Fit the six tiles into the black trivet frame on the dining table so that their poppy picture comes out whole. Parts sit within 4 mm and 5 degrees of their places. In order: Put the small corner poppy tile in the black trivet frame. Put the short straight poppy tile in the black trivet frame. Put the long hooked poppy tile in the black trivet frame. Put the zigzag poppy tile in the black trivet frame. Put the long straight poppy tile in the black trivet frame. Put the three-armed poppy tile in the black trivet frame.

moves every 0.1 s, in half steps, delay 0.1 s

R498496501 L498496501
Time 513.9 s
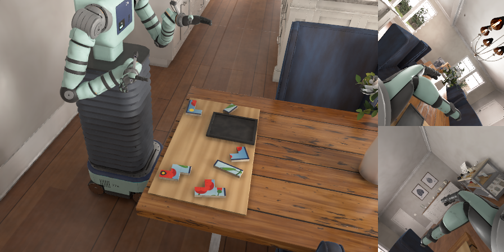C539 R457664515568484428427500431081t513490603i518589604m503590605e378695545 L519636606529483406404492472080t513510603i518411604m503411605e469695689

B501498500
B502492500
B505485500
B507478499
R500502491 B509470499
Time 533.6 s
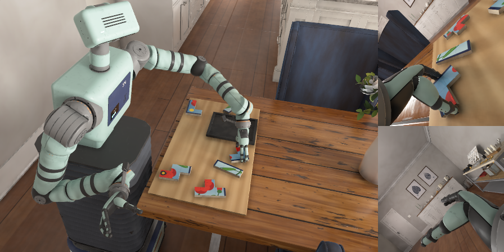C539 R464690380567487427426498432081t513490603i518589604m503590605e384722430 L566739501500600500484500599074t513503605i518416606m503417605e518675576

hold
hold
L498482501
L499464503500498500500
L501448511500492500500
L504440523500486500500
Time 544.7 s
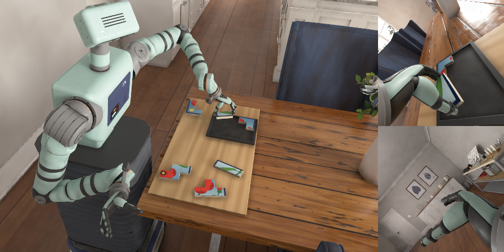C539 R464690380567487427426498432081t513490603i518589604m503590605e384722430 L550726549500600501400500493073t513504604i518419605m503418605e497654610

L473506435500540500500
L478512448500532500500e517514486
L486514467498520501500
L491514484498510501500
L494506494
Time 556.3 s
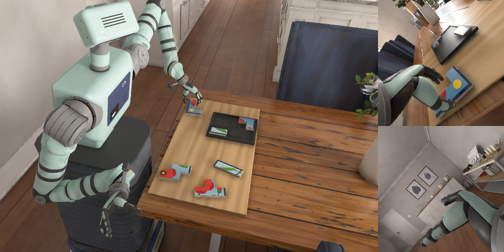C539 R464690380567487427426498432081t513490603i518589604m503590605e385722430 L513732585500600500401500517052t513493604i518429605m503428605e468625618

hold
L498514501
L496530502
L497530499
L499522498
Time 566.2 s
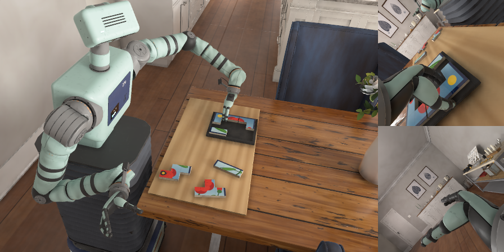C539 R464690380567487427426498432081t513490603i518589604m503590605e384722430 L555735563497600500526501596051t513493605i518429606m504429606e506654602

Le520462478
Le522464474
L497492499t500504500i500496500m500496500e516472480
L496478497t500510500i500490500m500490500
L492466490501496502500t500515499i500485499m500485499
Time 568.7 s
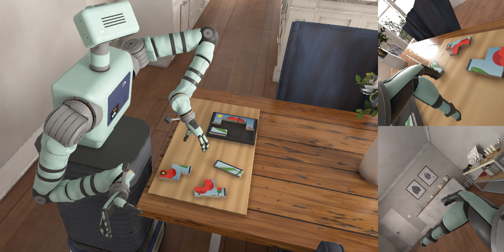C539 R464690379567487427426498432081t513490603i518589604m503590605e384722430 L513726494498600500414498551080t513511603i518411604m504411605e526637550

L453506423501458497500
L457508435499464498500
L465512449499472498500e492576445
L475514463499480498500e501642511
L488518482500488500500e496640534
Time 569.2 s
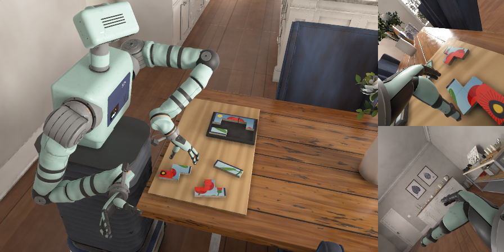C539 R464690379567487427426499432081t513490603i518589604m503590605e384723430 L502729476500600500402500520080t513511603i518411604m504410605e525656529

L495516496e492590527
L496508502499498498500e494540515
hold
hold
hold
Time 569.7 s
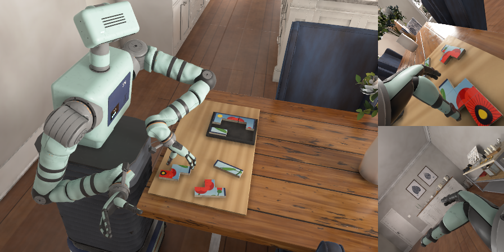C539 R464690379567487427426498432081t513490603i518589604m503590605e384722430 L501732474500600500401500516080t513511603i518411604m504410605e523668533

hold
hold
L502498504
hold
hold
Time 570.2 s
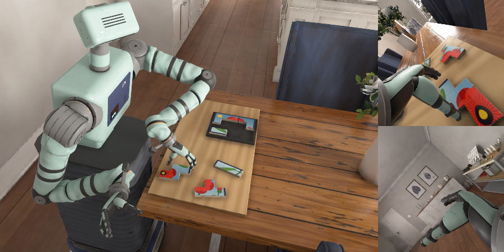C539 R464690379567487427426498432081t513490603i518589604m503590605e384722430 L501732475500600500401500516080t513511603i518411604m504410605e524668533

L499514503
L499528503499502498500
L499530503
L499524503
L499512503
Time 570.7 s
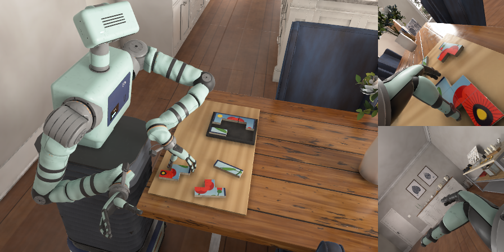C539 R464690379567487427426498432081t513490603i518589604m503590605e384722430 L502737475500600500401500517080t513511603i518411604m504410605e523672534

hold
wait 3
Lt500495501i500510501m500506500
hold
Lt500495501m500506500
Li500501501m500506501
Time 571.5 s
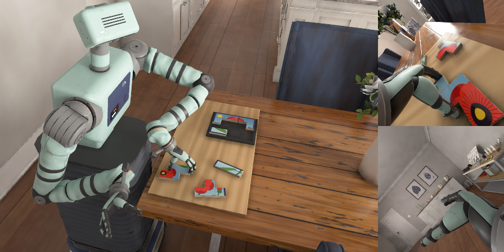C539 R464690379567487427426498432081t513490603i518589604m503590605e384722430 L502739475500600500401500516078t513507604i518418605m504416605e522673534

Lm500506501
Li500503501m500501500
Lt500486502i500511501m500503500
Lt500474502i500519501m500508500
Lt501464501i500524500m500512500
Lt501465500
L498498501
hold
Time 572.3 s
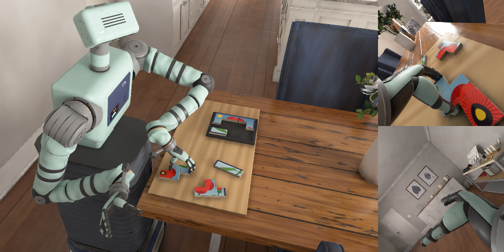C539 R464690379567487427426498432081t513490603i518589604m503590605e384722430 L502739475500600500401500516073t513505605i518419605m504419605e522673534

hold
L498482501
L501466502501502502500
L506452511500512500500
L512444521500528500500
L520454537500544500500
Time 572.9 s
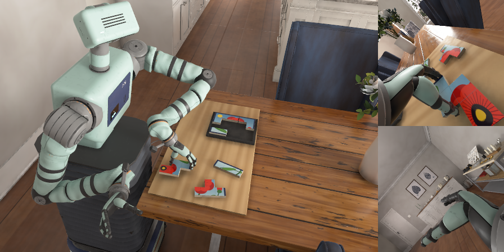C539 R464690379567487427426498432081t513490603i518589604m503590605e384722430 L503730477500600500404500527073t513505605i518419605m504419605e525666539

L526472547500556500500
L529484553500562500500
L532488553500566500500e487450626
L531492552500566500500e479442615
L530494550501564502500e472442598
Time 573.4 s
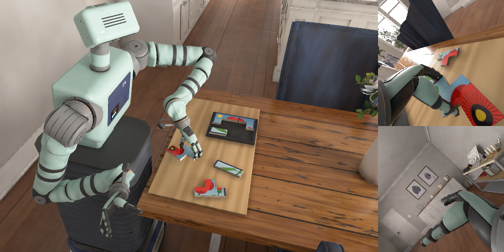C539 R464690379567487427426498432081t513490603i518589604m503590605e384722430 L512726490501600501434500575073t512505605i518419605m504418605e524655571

L530496550499562503500t503466500i498523500e470438578
L530496550499562503500
L530496550501564502500
L528496546499564503500
L526496538498554501500
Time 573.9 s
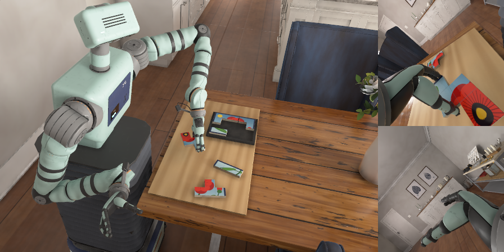C539 R464690380567487427426498432081t513490603i518589604m503590605e384722430 L519726504499600500490500599073t514505605i517419605m503419605e518634582

L529492532499542498500e507392400
L529492532499540498500e503430423
L527494540503550501500t500466500i500523500e502476462
L528498551505558502500e504500486
L529500557504562500500e505510497
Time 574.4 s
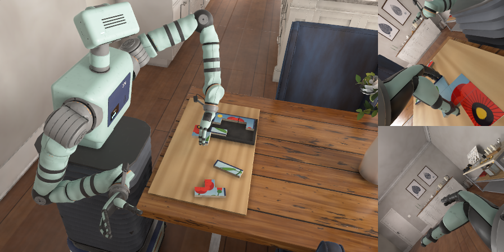C539 R464690379567487427426498432081t513490603i518589604m503590605e384723430 L526725512501600498530502595073t514505605i517419605m503419605e519620569

L530498554503564501500e507522505
L531498549504562500500e510536510
L530498547504560500500e510536510
L531498549502562499500e510540506
L532498551502566499500e511542503
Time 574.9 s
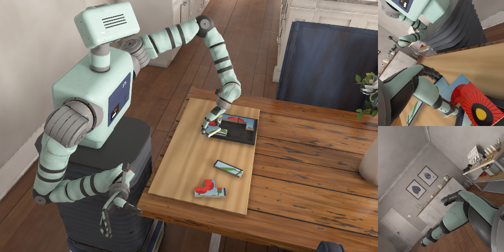C539 R464690379567487427426498432081t513490603i518589604m503590605e384723430 L535726527500600499582501557073t513505605i517419605m504419605e521629572

L530500550502564499500e512544500
L529502548502562499500e512540493
L530504547502562499500t500466500e511532487
L530504547502562499500e512524480
L525508541502554499500e510520481
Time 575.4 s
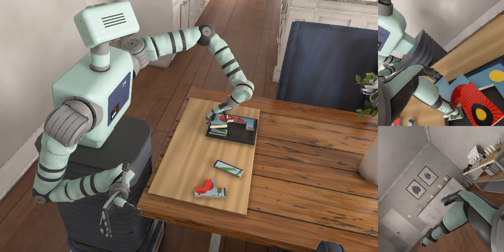C539 R464690380567487427426498432081t513490603i518589604m503590605e384722430 L544727541499600499600501500073t513505605i517419605m504419605e523637572

L519508531502544499500e508514482
L513510520502530499500
L508512511502518499500
L503506505
L498500501501502497500
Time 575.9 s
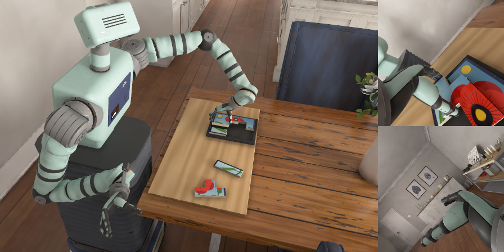C539 R464690380567487427426498432081t513490603i518589604m503590605e384722431 L548730547499600500597501476073t512505605i517419605m504419605e524640569

hold
hold
hold
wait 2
L496496497
hold
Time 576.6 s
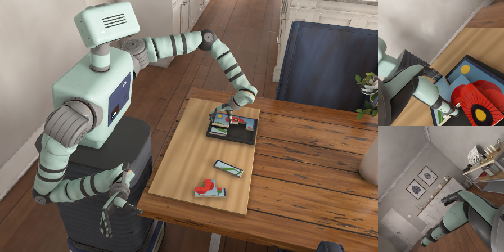C539 R464690380567487427426498432081t513490603i518589604m503590605e384722430 L548731546500600500597500475073t512505605i517419605m504419605e524640569

hold
hold
L496496497508500498500
L495498496511500496500
L496500497508500498500
L496504500
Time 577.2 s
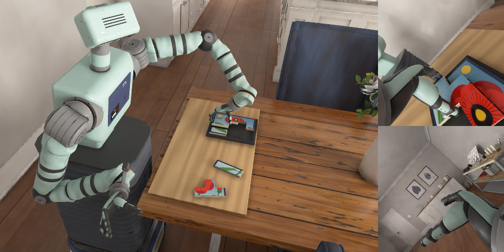C539 R464690380567487427426498432081t513490603i518589604m503590605e384722431 L547731546501600505597500475073t512505605i517419605m504419605e525640567

L496506500
L497506499
L499506498
L499504498
L497504499
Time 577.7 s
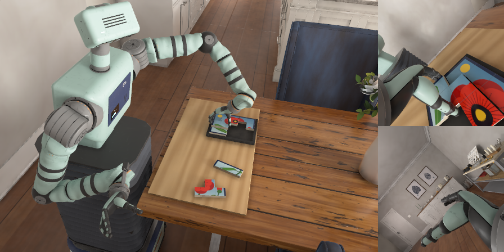C539 R464690380567487427426498432081t513490603i518589604m503590605e384722431 L547734546501600505597500475073t512505605i517419605m504419605e525642566

L496504502
L495500503
L494498501t502467500
L496496500
hold
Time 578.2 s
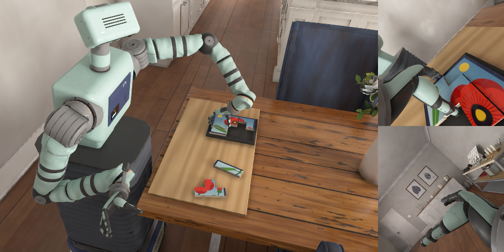C539 R464690380567487427426498432081t513490603i518589604m503590605e384722431 L547735546501600505597500475073t512505605i517419605m504419605e525643566

hold
L498496501t501475501i500517500m500509500
Lt500492501i500506500m500503500
Lt500501500i500499500m500499500
L497496499t500501500i500498500m500498500
Lt500501500i500498500m500498500
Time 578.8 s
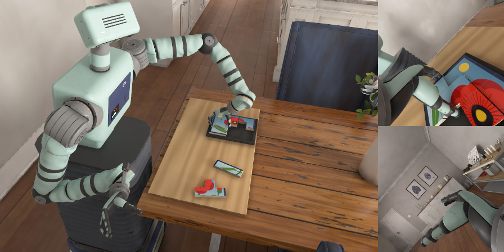C539 R464690380567487427426498432081t513490603i518589604m503590605e384722430 L547735546501600505597500475077t512507604i518418605m504418605e525643566

Lt500501500i500498500m500498500
Lt500503499i500494499m500494500
hold
hold
hold
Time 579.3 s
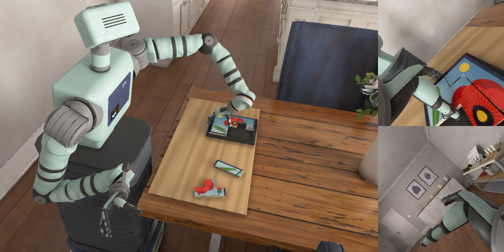C539 R464690379567487427426498432081t513490603i518589604m503590605e384722430 L547735546501600505597500475080t512510603i518411604m503411605e525643566

Lm500499500
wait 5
L498496501
L498486501
L497476499
L497482499
hold
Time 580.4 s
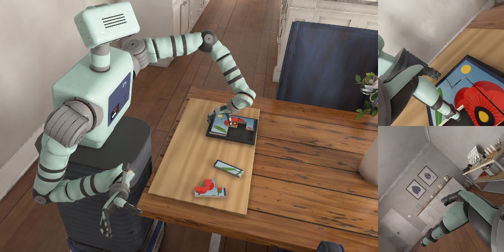C539 R464690379567487427426498432081t513490603i518589604m503590605e384722431 L547732546501600505597500475080t512510603i518411604m503410606e525641567

L498496501
hold
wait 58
L498482496500502500500t500492501i500508501m500503499
L499470489500508500500t500486501i500513501m500509499
L499472473501522502500t500484501i500515501m500512500
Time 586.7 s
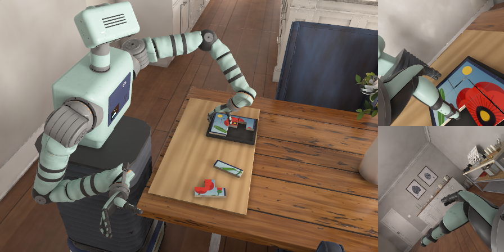C539 R464690380567487427426498432081t513490603i518589604m503590605e384722431 L547729546501600505596500473075t512504604i518419605m504414605e524638567

L500478454499534503500t500494500i500506500m500513500
L501486440499546503500t500495500i500505500m500506500
L504492432499554503500t500497500m500505500
L504494429499556503500t500495500m500500501
L504494429498556501500t501491500i500505500m500502500
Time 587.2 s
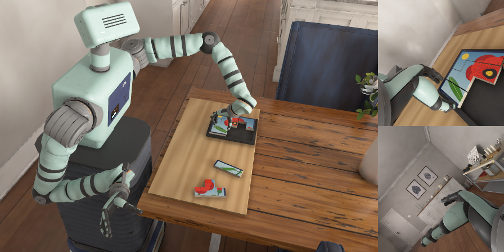C539 R464690379567487427426498432081t513490603i518589604m503590605e384722431 L548726529501600504575502434054t512493604i518428605m504426605e526636550

L503496430498554501500t500498500i500501500m500501500
L503496430498554501500t500502500m500503500
L503496430498556501500i500498500m500502500
L503496430498556501500
L501498431498556501500
